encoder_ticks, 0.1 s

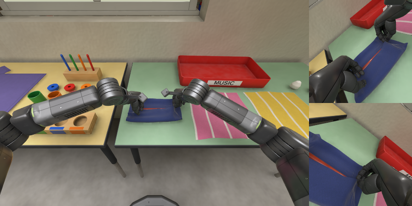R joints 64 33 -61 101 36 -79 57, 568 -107 25, 1 8 -100, 100 4 1, 0, tips 14 45 121, 21 54 124, 4 56 124, -12 53 122, -27 55 110. L joints 78 38 -76 108 52 -68 56, 520 72 46, -7 -12 -99, -95 30 3, 12, tips 15 -33 125, 21 -61 126, 4 -61 126, -12 -61 122, -28 -63 109. Torso joints 206. Base. Head 0 40. Camera 142 0 512, 68 0 -74, 0 -100 0
2782,2419,1354,3200,2455,1152,2699,0,14,45,121,21,54,124,4,56,124,-12,53,122,-27,55,110,2932,2484,1182,3277,2643,1271,2680,12,15,-33,125,21,-61,126,4,-61,126,-12,-61,122,-28,-63,109,206,0,0,2048,2049,2503

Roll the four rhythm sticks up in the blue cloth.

2782,2419,1354,3200,2455,1152,2699,0,16,47,120,21,52,123,4,56,124,-12,53,122,-27,55,110,2930,2483,1181,3274,2644,1272,2679,13,15,-33,125,21,-61,126,4,-61,126,-12,-61,122,-28,-63,109,206,0,0,2048,2049,2503
